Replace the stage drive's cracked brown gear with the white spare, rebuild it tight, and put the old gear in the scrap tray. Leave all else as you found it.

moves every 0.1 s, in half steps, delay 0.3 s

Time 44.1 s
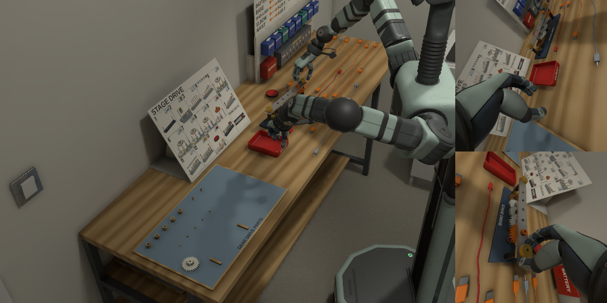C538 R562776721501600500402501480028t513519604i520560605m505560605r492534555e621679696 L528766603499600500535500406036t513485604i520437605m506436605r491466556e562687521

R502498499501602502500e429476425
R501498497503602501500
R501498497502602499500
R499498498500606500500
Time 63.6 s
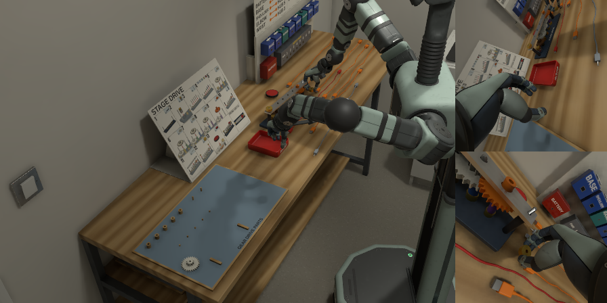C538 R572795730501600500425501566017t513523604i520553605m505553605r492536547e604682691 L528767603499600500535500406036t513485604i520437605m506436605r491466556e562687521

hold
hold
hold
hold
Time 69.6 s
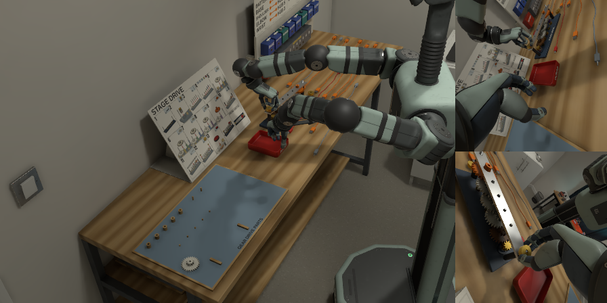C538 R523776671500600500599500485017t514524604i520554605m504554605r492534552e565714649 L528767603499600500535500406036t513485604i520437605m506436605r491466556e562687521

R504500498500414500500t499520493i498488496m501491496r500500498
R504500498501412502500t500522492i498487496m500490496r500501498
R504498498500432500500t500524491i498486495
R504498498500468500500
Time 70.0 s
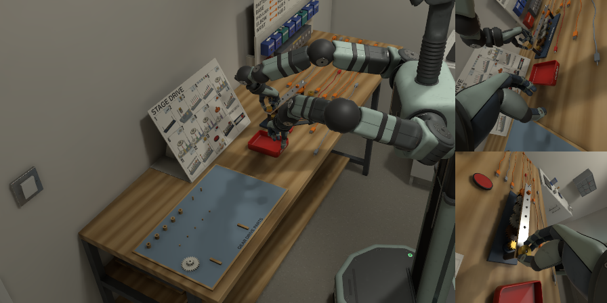C538 R523776671500600500587500548018t514524604i520554605m505554605r492534549e567703637 L528767603499600500535500406036t513485604i520437605m506436605r491466556e562687521

Rr500501499
R504500498500500500500
Rt499520493i498488496m501491496
Rt498517494i498490497m501492497
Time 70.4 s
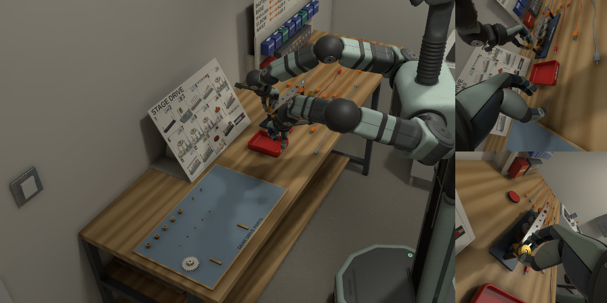C538 R523776671500600500562500578017t514524604i520554605m504554605r492535548e570695626 L528767603499600500535500406036t513485604i520437605m506436605r491466556e562687521

Rt498518494i498489497
Rt498520493i497488496m500491496e493512514
hold
Rt500519493e492516515
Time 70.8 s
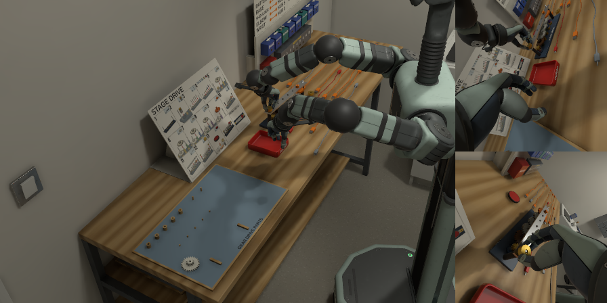C538 R523776671500600500562500578017t514524604i521554605m505554605r492536547e570695626 L528767603499600500535500406036t513485604i520437605m506436605r491466556e562687521

Rt500519494e490520516
Re490522516
Re490524511
Re490528511
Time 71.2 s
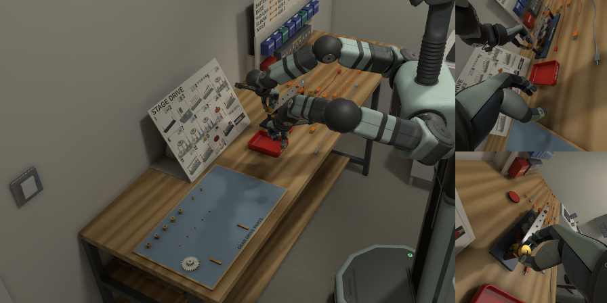C538 R523776671500600500562500578018t512524604i520554606m506554605r492536547e570696629 L528767603499600500535500406036t513485604i520437605m506436605r491466556e562687521

R504500498500478500500
R504498500500436500500t501519494i499489497m499492497
R504498498500406500500e532422525
R504498498501396502500
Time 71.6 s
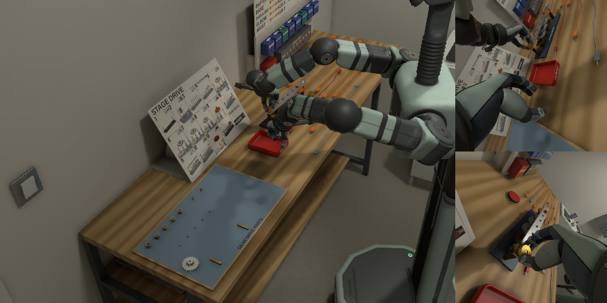C538 R523776671500600500561500579018t512523604i519554605m506554605r492536547e568699632 L528767603499600500535500406036t513485604i520437605m506436605r491466556e563687521

R504498498498396501500
R504498498498398501500
R504498498500398500500
R504498500500396500500
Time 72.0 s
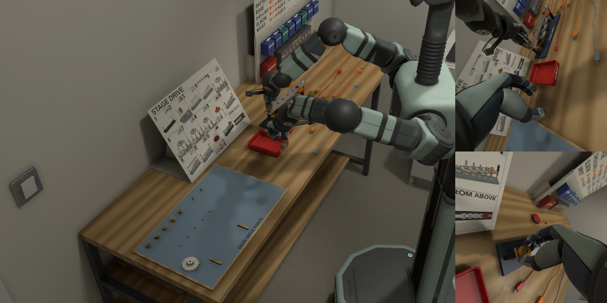C538 R523776671500600500498500600017t513524604i521554606m504554605r492536547e574684636 L528767603499600500535500406036t513485604i520437605m506436605r491466556e563687521

R504498500498398501500
R504500500498398501500
R503500501500396500500
R503498501500396500500
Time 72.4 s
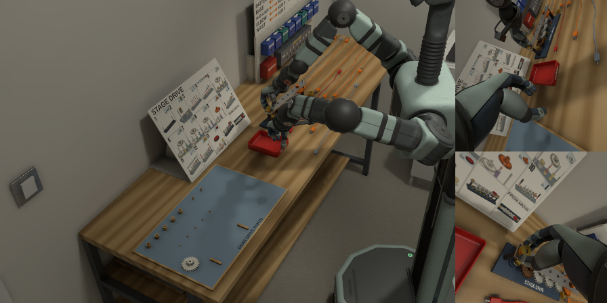C538 R523776671501600500429500570017t513525604i521554606m504555605r492536547e583673645 L528767603499600500535500406036t513485604i520437605m506436605r491466556e562687521

R503498501498394501500
R502498499498394501500
R502498499500396500500e496548562
R502498499500398500500
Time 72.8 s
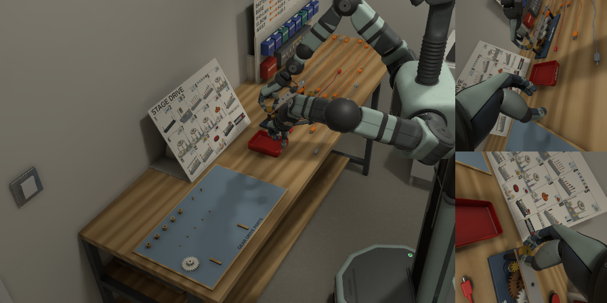C538 R523776671501600501400501502017t512524604i521554606m504555605r492536547e590671663 L528767603499600500535500406036t513485604i520437605m506436605r491466556e562687521

R502498499500398500500
R502498499500396500500
R501498497500396500500t501518494i498489496
R501498497500396500500
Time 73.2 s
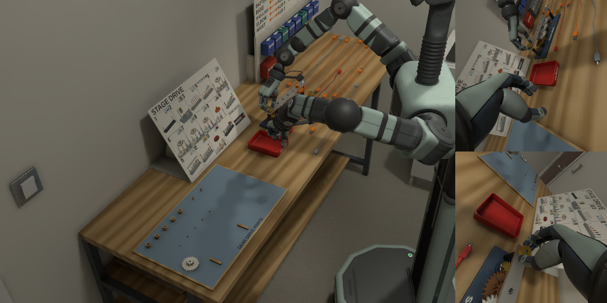C538 R523776671500600501427501432017t512524604i520554606m504554605r492536547e590680676 L528767603499600500535500406036t513485604i520437605m506436605r491466556e562687521

R503500496500398500500
R503500496500398500500
R502498499500398500500e460604477
R502500499500398500500
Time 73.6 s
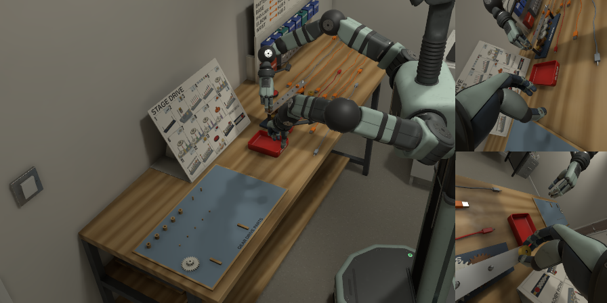C538 R523776671500600501497501400017t513524604i521553606m504554605r492536547e582696680 L528767603499600500535500406036t513485604i520437605m506436605r491466556e562687521

R503500496500398500500e460548435
R505500496500400500500t500517494i497488496m501490496e467516431
R504498494500396500500e470496432
R505498496502396499500e476488436
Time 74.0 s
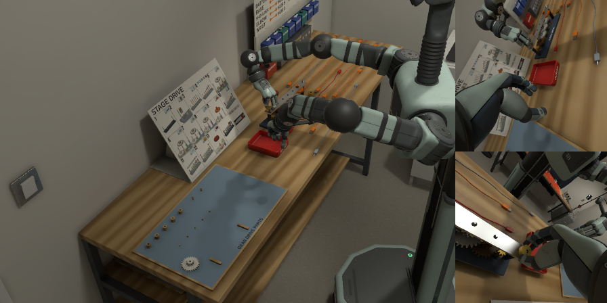C538 R523776671499600500567501426017t513525604i521554606m504555605r492536547e574717676 L528767603499600500535500406036t513485604i520437605m506436605r491466556e563687521

R503498496502420499500
R503498496500462500500
Rt501516494i498490496m500493497
Rt501518494i498488496m500492497
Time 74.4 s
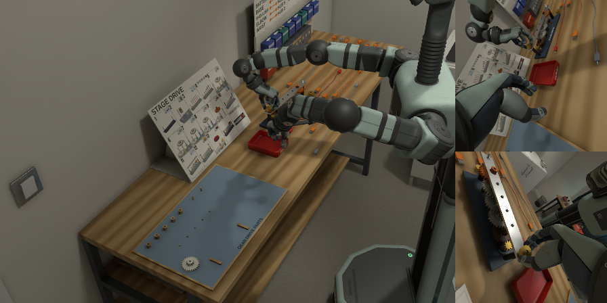C538 R523776671500600500600500492018t512524604i520554605m505554605r492536547e568716663 L528767603499600500535500406036t513485604i520437605m506436605r491466556e562687521

hold
Rt501509498i499494499m500496499
Rt500500501i500499500m500499500
Rt500499500i499500500m500501500
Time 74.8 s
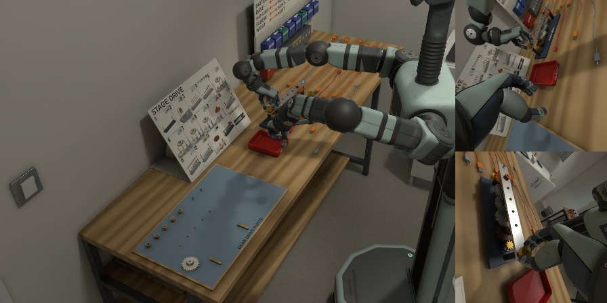C538 R523776671500600500600500501018t512524604i520554605m506554605r492536547e568716661 L528767603499600500535500406036t513485604i520437605m506436605r491466556e562687521

R504500498500502500500i500500499
R504500498500526500500t500499499i500500499m500501499
R505498497501566502500i500501500m500501500
R505498497501594502500t500496500i499504500m500504500
R506498499500606500500
R504496500500606500500
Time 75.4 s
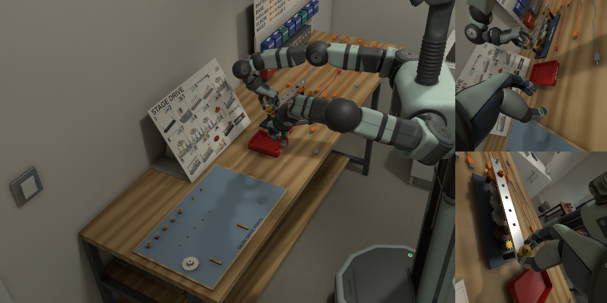C538 R523776671500600500599500486022t512522604i520556605m506556605r492536547e568716661 L528767603499600500535500406036t513485604i520437605m506436605r491466556e562687521

R504496500500604500500t500499500i500501500r500499504
R504496498500604500500r500498505
R505498496500604500500r500498506
R503496496500606500500r500499505
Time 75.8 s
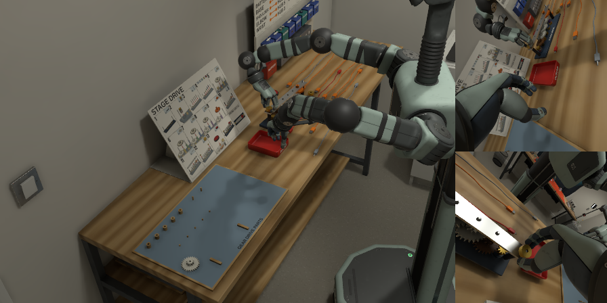C538 R523776671500600501560501420029t512518604i519560605m506560605r492536547e573709672 L528767603499600500535500406036t513485604i520437605m506436605r491466556e562687521

R504496498501604502500e570460558
R502498499501604502500
R502498499501602502500
R501498497501602502500
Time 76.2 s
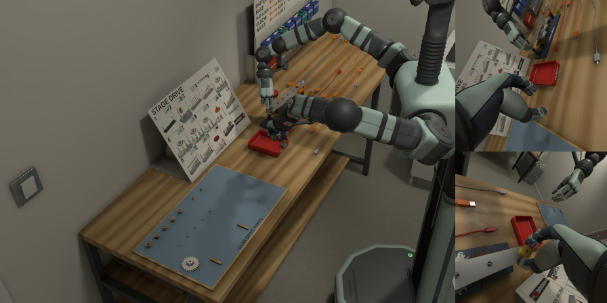C538 R523776671501600500486501401029t512518604i519560605m506560605r492533554e586697684 L528767603499600500535500406036t513485604i520437605m506436605r491466556e562687521

R501498497501606502500
R501498497500606500500
R501498497500604500500
R501498497503604501500
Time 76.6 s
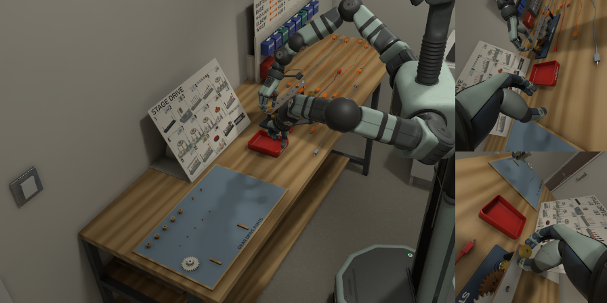C538 R523776671501600500420501439029t512518604i519560605m506560605r492534555e600691694 L528767603499600500535500406036t513485604i520437605m506436605r491466556e562687521

R501498497503604501500
R499498498501604502500e430480423
R499498498500606500500
R501498497500606500500
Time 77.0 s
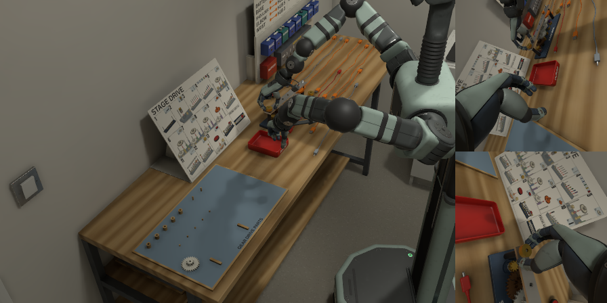C538 R524776671501600500401501513029t512518604i519560605m506560605r492534555e601686691 L528767603499600500535500406036t513485604i520437605m506436605r491466556e562687521

R501498497502606499500
R503500496502606499500e430528394
R503502496500608500500e439528381
R504502498500608500500e449534374
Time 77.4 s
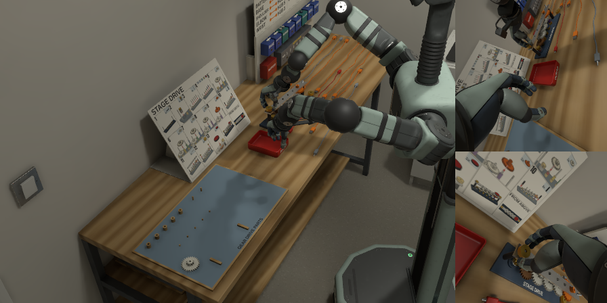C538 R523776671500600500439501579029t512518604i519560605m506560605r492534555e586683673 L528767603499600500535500406036t513485604i520437605m506436605r491466556e562687521

R502498499502606499500e455554382
R501498497502596499500e462576405
R501498497500584500500
R504500498498572501500e471600449
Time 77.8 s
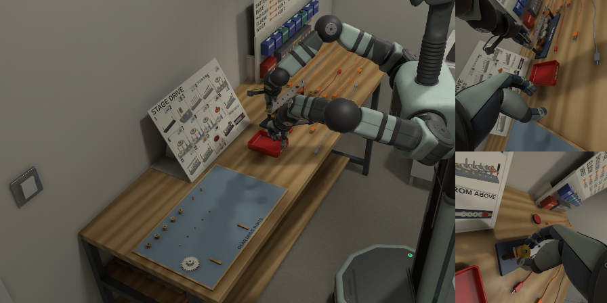C538 R523776671500600500514500599029t512518604i519560605m506560605r492534555e574688650 L528767603499600500535500406036t513485604i520437605m506436605r491466556e562687521

R501502497499574503500e482588462
R503500496498582501500
R507496497499590498500e488568526
R506498499499598498500e493548563
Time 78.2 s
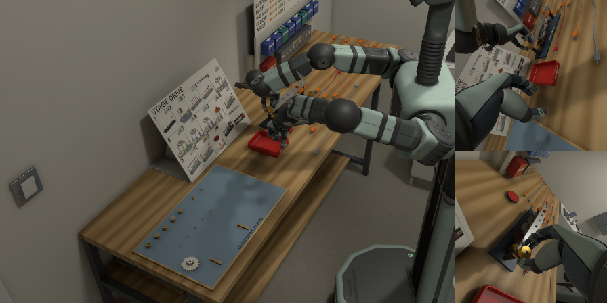C538 R523776671499600500569501573029t512518604i519560605m506560605r492534555e566705634 L528767603499600500535500406036t513485604i520437605m506436605r491466556e562687521

R508498503499604498500e498530583
R509498505498606501500e503520585
R507496506498594501500e506510573
R506496504498554501500
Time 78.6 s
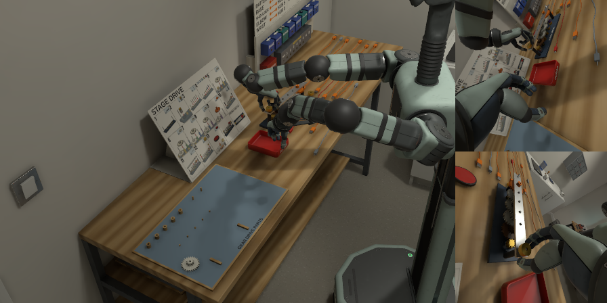C538 R522776670500600501599500512029t512518604i519560606m506560605r492534555e564718638 L528766602499600500535501406036t513485604i520437605m506436605r491466556e563687521

hold
R505496496500502500500
hold
hold
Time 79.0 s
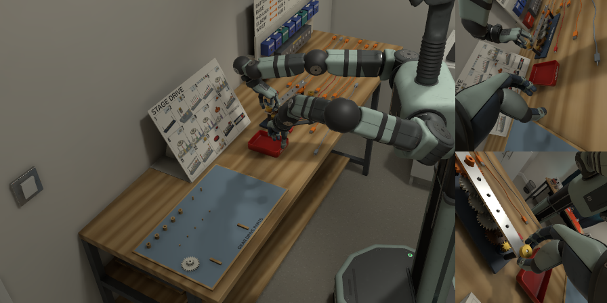C538 R523776671500600500592500460029t512518604i519560606m506560605r492534555e565719651 L528767603499600500535500406036t513485604i520437605m506436605r491466556e563687521

Rt500501501i500497500m500497500
Rt500504501i500495500m500495500e501492502
R508498498500498500500i500494500m500495500
Rt500506500i500494500m500495500
